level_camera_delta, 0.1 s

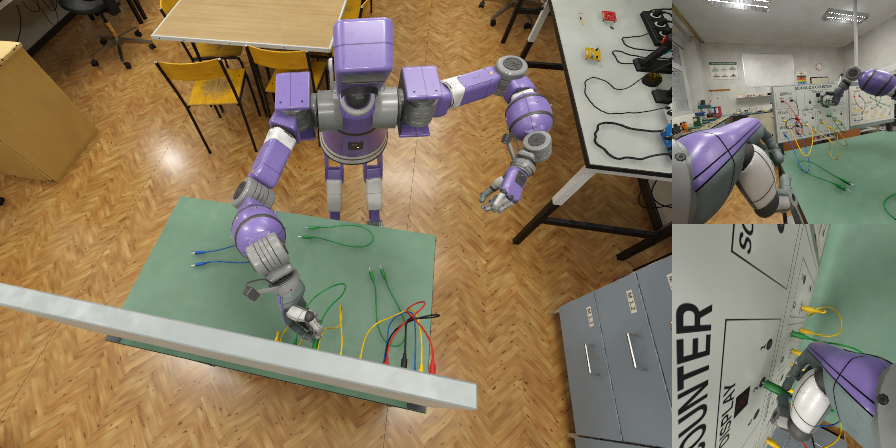R -62 716 118, 74 22 -63, -35 93 -8, 3, tips 20 34 106, 18 58 109, 7 46 62, -10 43 56. L 382 784 492, -62 75 -22, 18 42 89, 10, tips 17 -29 107, 18 -64 108, 6 -44 74, -10 -41 66. Base. Camera 1018, -4 87 49, 100 4 0

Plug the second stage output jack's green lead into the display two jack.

R500501506500500500505t500496501i499505499m500499503r500499502 L500500501t500500500i500500500m500500500r500500500 B500500500
